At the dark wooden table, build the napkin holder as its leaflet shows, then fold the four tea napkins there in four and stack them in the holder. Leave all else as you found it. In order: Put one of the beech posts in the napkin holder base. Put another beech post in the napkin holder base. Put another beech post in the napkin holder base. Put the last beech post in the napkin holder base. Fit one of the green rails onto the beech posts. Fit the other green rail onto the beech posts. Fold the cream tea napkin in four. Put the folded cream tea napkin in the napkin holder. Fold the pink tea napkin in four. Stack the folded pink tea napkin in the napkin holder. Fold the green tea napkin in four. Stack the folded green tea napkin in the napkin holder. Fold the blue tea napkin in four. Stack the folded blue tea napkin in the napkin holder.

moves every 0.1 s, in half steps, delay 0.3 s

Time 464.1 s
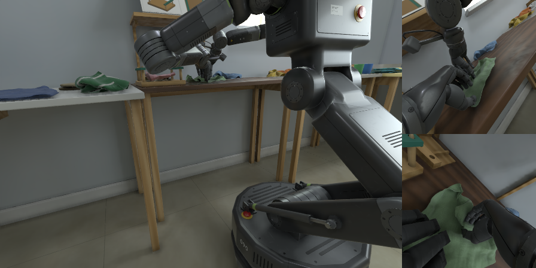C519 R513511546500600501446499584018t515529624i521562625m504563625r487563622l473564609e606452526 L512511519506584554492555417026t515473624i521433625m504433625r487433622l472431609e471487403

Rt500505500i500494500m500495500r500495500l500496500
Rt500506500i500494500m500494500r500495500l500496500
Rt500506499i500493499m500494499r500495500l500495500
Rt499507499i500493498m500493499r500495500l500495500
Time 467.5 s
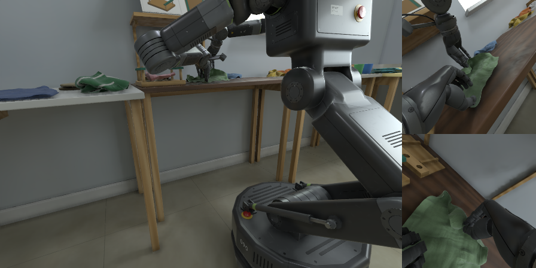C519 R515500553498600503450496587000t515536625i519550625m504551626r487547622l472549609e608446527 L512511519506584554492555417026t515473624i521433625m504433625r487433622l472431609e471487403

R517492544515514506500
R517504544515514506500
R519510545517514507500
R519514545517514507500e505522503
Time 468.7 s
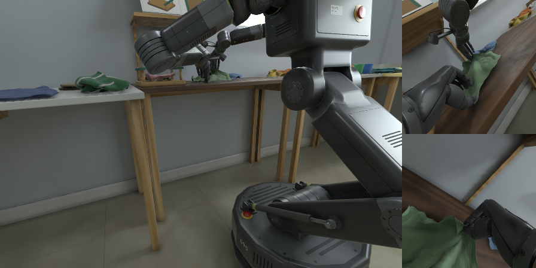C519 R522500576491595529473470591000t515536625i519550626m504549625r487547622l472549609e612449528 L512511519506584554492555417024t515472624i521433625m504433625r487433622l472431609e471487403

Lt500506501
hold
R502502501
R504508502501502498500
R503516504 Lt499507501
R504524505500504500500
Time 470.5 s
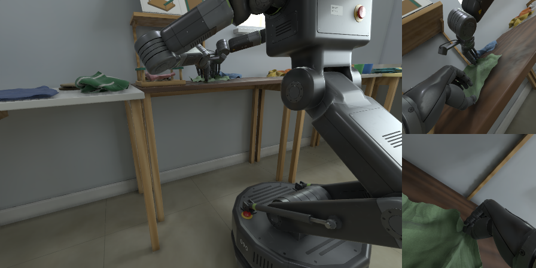C519 R522510578493595530477469592000t515536625i519550626m504549625r487547622l472549609e609455527 L512511519506584554492555417025t515472624i521433625m504433625r487433622l472431609e471487403

Rt501493499i502514501m500516501r499516501l499520501
Rt500483500i502515499m501518500r499523500l500522500
Rt499481500i501520499m500514500r501517500l502517499
Rt499489500i500512499m500510499r501510499l502509499 Lt499508501
Rm500506500r501504499
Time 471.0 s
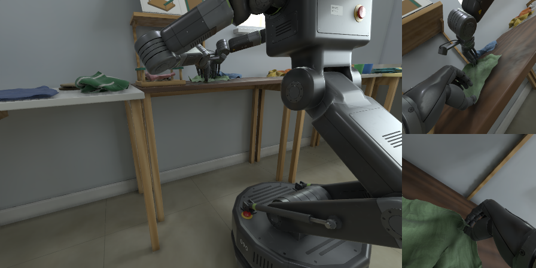C519 R522510578493595530477469592009t516535624i520559626m504560626r486559623l470563610e609455527 L512511519506584554492555417025t515473624i521433625m504433625r487433622l472431609e471487403

Ri500500501
Ri500499500
Rt500501500
hold
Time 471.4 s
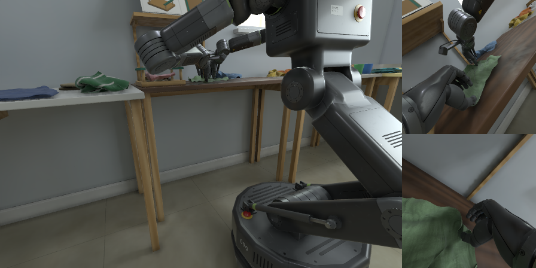C519 R523510578493595530477469592038t515520624i521574625m504573625r487573622l473575609e609455527 L512511519506584554492555417026t515473624i521433625m504433625r487433622l472431609e471487403

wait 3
Lt499507501
hold
Lt499506502
hold
hold
R504486505497500501500
R508470511496500500500
R515450522494500499500
R523440524492498498500 Lt499507500
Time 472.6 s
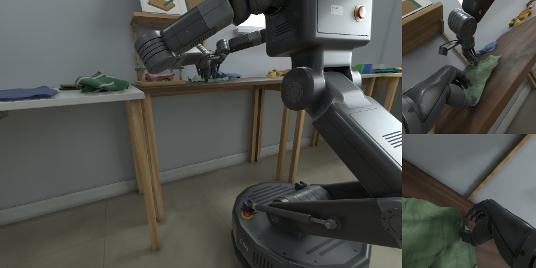C519 R522510578493595530476469592037t515521624i521573625m504573625r487574621l473575609e609455527 L512511519506584554492555417025t515473625i521433625m504433625r487433622l472431609e471487403

R539440524492498498500
R553446520489496499500
R565456515489494499500
R570462513492494498500
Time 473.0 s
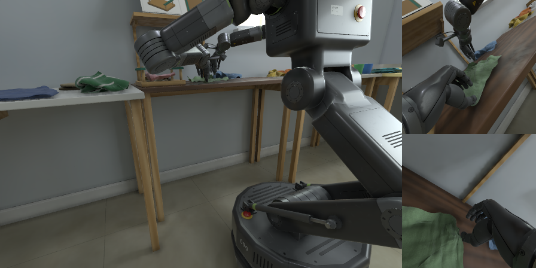C519 R525502581494596526476473593037t515521624i521573625m504573625r487574621l473575609e611451528 L512511519506584554492555417025t515473625i521433625m504433625r487433622l472431609e471487403

R572468510492494498500
R572468510492494498500
R573468508492494498500
R570470509492494498500
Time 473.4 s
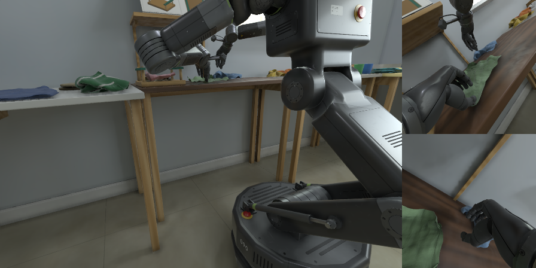C519 R537494584494598520472479594037t515521624i521573625m504573625r487574621l473575609e623445532 L512511519506584554492555417026t515473624i521433625m504433625r487433622l472431609e471487403

R560474507493496496500
R545480506495496497500
R524486502
Lt500506501
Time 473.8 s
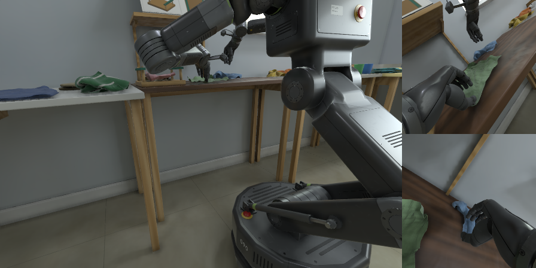C519 R550488586495599515468484594037t515521624i521573625m504573625r487574621l473575609e637441535 L512511519506584554492555417026t515473624i521433625m504433625r487433622l472431609e471487403

hold
hold
hold
hold
R501500498
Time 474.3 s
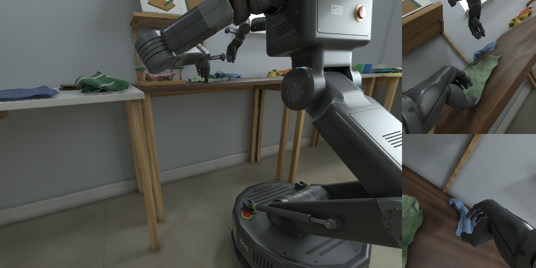C519 R554486586496599513467486593037t515521624i521573625m504573625r487574621l473575609e642440535 L512511519506584554492555417026t515473624i521433625m504433625r487433622l472431609e471487403

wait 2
R489500492t500505500i500496500m500495500r500495500l500494500
R475504484t500510500i500490500m500489500r500489500l500489500
R455508473502502501500t500511500i500489500m500488500r500488500l500488500
R443510467504502502500t500510500i500489500m500488500r500488500l500489500
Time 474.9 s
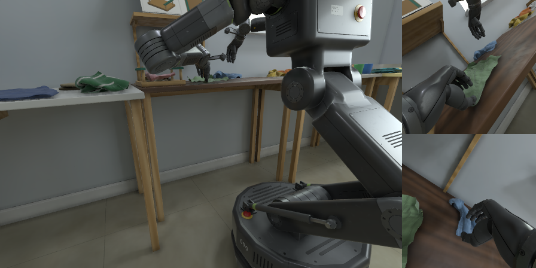C519 R554487586496599513467486593037t515521624i521572625m504573625r487574621l473575609e642440535 L512511519506584554492555417026t515473624i521433625m504433625r487433622l472431609e471487403

R434510462505500503500t500508500i500496500m500495500r500495500l500495500
R432510461505500503500t500502500i500496500m500496500r500496500l500497500
R434510462t500503500i500497500 Lt500505500
R433512459504502502500t500503499i500497499m500498499
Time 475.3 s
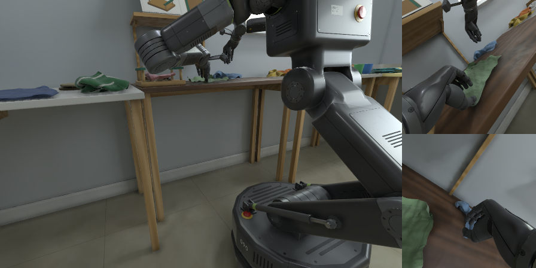C519 R545489581495599514468485593011t515533624i521560625m504559626r487559622l472561609e635440535 L512511519506584554492555417026t515473624i521433625m504433625r487433622l472431609e471487403

R435512460504502502500t500501500i500499500m500499500 Lt500505501
R437512461505502503500t500504499i500498500m500499500
R439518466506500501500t501510497i500495499m500497499
R440528467508500502500t500501500i500499500m500500499
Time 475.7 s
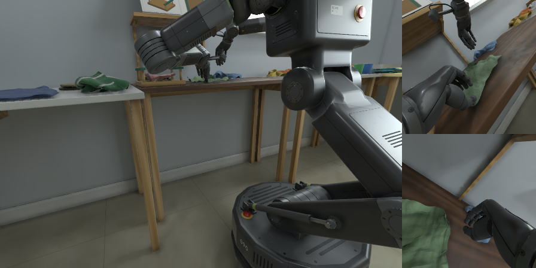C519 R532491574494598517469482593004t515537624i521556625m504556625r487557622l472559609e624442533 L512511519506584554492554417025t515473624i521433625m504433625r487433622l472431609e471487403

R446544473508500502500t500496501i500502500m500501500
R456554481509500505500t500495502i500502501m500502501
R466564491509500505500e465552481
R479568497507500504500e475566484
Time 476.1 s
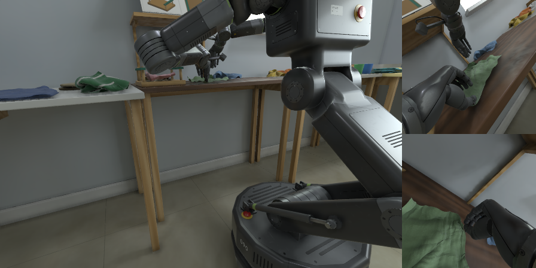C519 R520495568493598521469478593000t515541623i521555625m504555624r487557622l472559609e612444529 L512511519506584554492555417025t515473624i521433625m504433625r487433622l472431609e471487403

R490560501e484558487
R498544504e491540491
R503522504
R502508501
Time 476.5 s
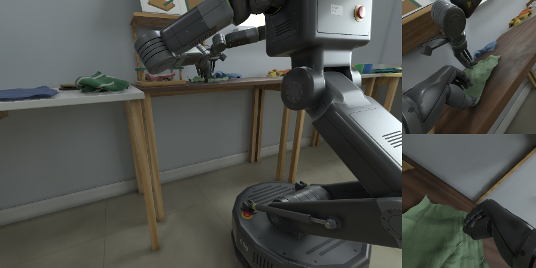C519 R514508566491596525470473591004t515537625i521556626m504556625r487557622l472559609e605453525 L512511519506584554492555417025t515473624i521433625m504433625r487433622l472431609e471487403

hold
hold
Lt499506501
R504498502
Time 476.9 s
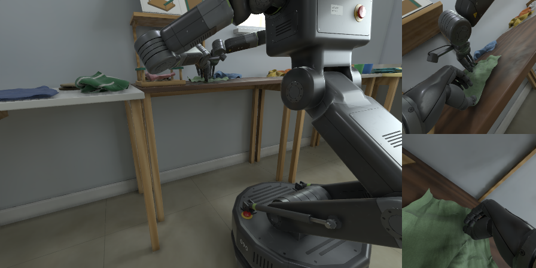C519 R513512567491596526470473591004t515537625i521556626m504556625r487557622l472559609e604458524 L512511519506584554492555417025t515473624i521433625m504433625r487433622l472431609e471487403

R505498507
R507498517
R509498525
R511498531
R512498532
R511498531501500498500
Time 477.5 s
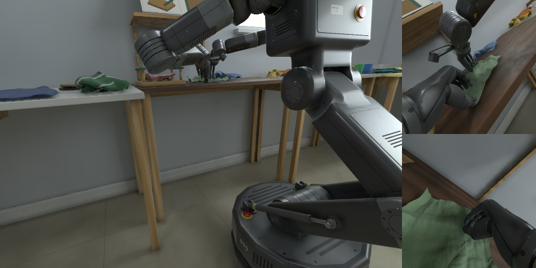C519 R514513568491596526470473591004t515537625i521556626m504556625r487557622l472559609e604458524 L512511519506584554492555417025t515473624i521433625m504433625r487433622l472431609e471487403

R510498533t499500500
R508498532
R510498533502500501500
R512500532504500502500
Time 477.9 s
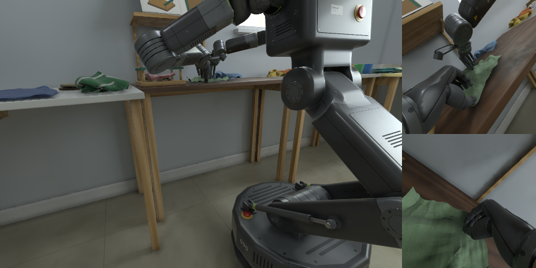C519 R515513574491596526470473591004t516537625i521556626m504556625r487557622l472559609e605458524 L512511519506584554492555417025t515473624i521433625m504433625r487433622l472431609e471487403

R512500532t500500499
R512500532504500502500
R511500534t499501499
R511498531504500502500t499501500
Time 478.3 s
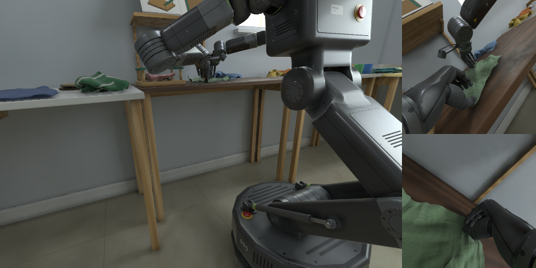C519 R516513581491596527469472591004t515537625i521556626m504556625r487557622l472559609e604459524 L512511519506584554492555417025t515473624i521433625m504433625r487433622l472431609e471487403

R511498531
R512500532504500500500
R511500531504500500500
R510500528
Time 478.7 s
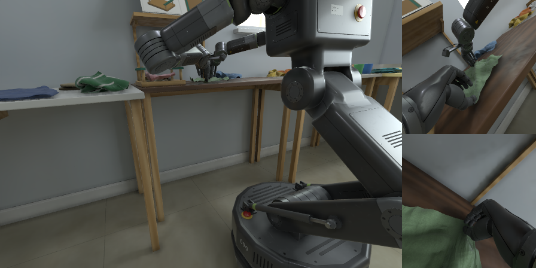C519 R518513587490596528470471591005t515536624i521556626m504556625r487557622l472559609e604459524 L512511519506584554492555417025t515473624i521433625m504433625r487433622l472431609e471487403

R510500524504502502500
R506500515
R503500506502500501500
hold
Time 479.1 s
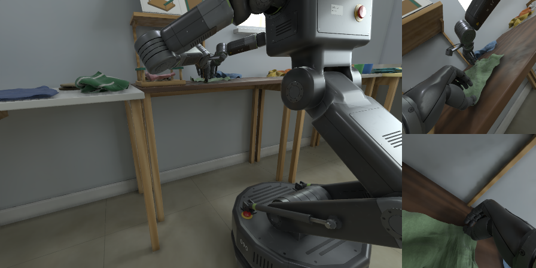C519 R520513593491595530470468590004t515537624i521556626m504556625r487557622l472559609e603460523 L512511519506584554492555417025t515473624i521433625m504433625r487433622l472431609e471487403

hold
R503492499 L500494500
R503482499 L500484500
R503466499 L503468499t499506500
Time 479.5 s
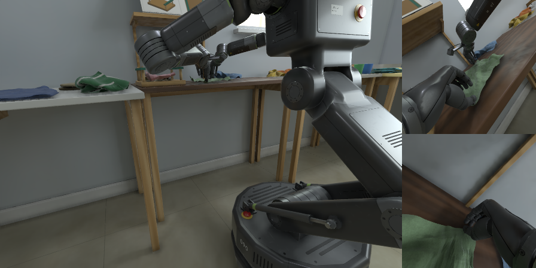C519 R520513595490595531470467590003t515538624i521556626m504556625r487557622l472559609e603460523 L512511519506584554492555417025t515473624i521433625m504433625r487433622l472431609e471487403

R499458497 L504458497t500502500
R502466496 L504466497t501496499
L503484499
Lt501496500
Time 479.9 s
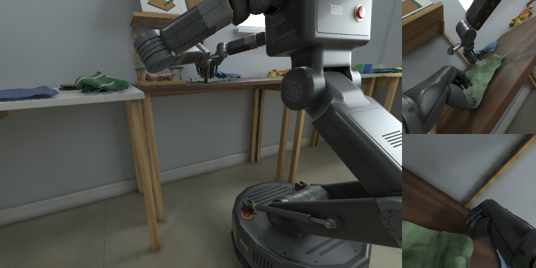C519 R520510595490595531470467590003t515538624i521556626m504556625r487557622l472559609e604459524 L511509520506584554492554416030t514478625i521433625m504433625r487433622l472431609e470486403

Lt500498500
R503498499
R507494495 L499494502499498502500t500495500i500505500m500505500r500506500l500505500
R516486488498498499500 L494488503496494503500t500490500i500510500m500510500l500510500
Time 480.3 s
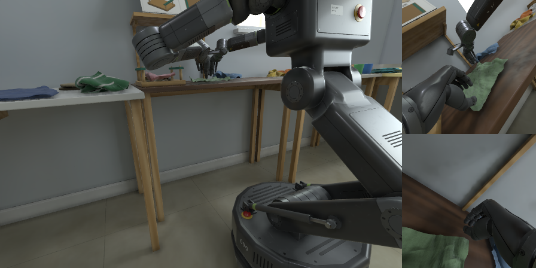C519 R520506595490595531470467590003t515538624i521556626m504556625r487557622l472559609e604456524 L512505519506584554492554417027t515474624i521433625m504433625r487433622l472431609e470484404

R528476481498494499500 L485478510493490501500t500496499i500501500m500501500l500505500
R539466474496490500500 L481470515488486500500t501489497i500505498m500502499r500506500l500505500
R546460466494490499500 L475464521486482501500t500497500i500504500m500504500
R548460462494490499500 L473464524486482501500t500499501i500503501m500504501
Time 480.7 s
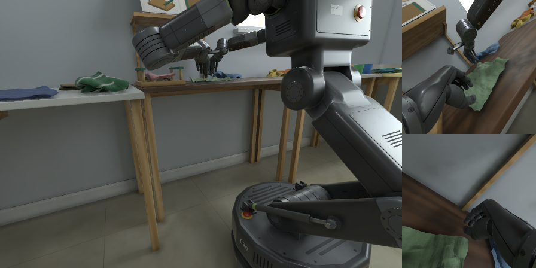C519 R521506594490595531470468590003t515538624i521556626m504556625r487557622l472559609e606456525 L511504520504584554493554416017t515469624i521438625m504438625r487437622l472436609e469484405

R546466457494488499500 L472470530486482501500t499501502i500502501m500504501
R546478452496486498500 L476476535487482500500t500495499i500503499m500502500
R544486444496484498500 L480482541488480500500t500499500i500501500
R541500441498484499500 L487488545489482499500
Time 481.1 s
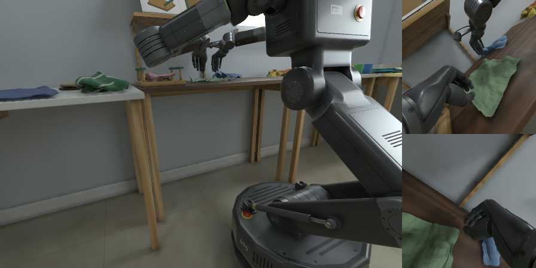C519 R528499588489595528464470589003t515538624i521556626m504556625r487557622l472559609e619451531 L506499523499589546502546411007t515463624i521442625m504442625r487443622l472440609e469482411

R538506439497484501500 L489494549491484500500
R535510439498484499500 L491498550491484500500
R535510439498486499500 L492500548491484500500
R535510439500486500500 L492500548492484498500
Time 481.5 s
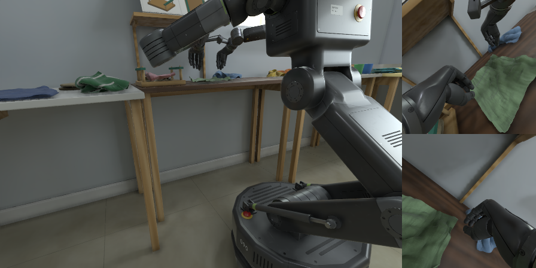C519 R536497579487596525456472585003t515538624i521556626m504556625r487557622l472559609e632448535 L501496530495592539513539409004t515462624i521444626m504443625r487443622l472441609e470482422

R535512439500484500500 L491498550492486498500
R534512439500484500500 L491498550491486500500
R531510444498486499500 L492498544493486501500
R525508454498490499500 L494498536496488500500
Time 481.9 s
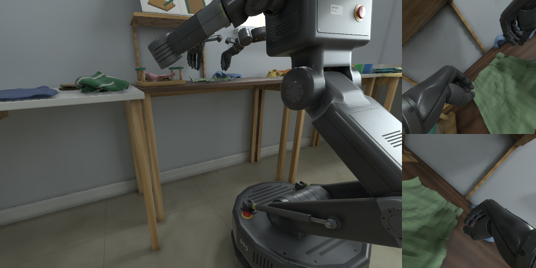C519 R543499567485596523448472581003t515538624i521556626m504556625r487557622l472559609e643448536 L499496540492594532522533408004t515462624i521443626m504443625r487443622l472441609e474483434

R518504471500492500500 L497498521
L500498509498498499500
hold
hold
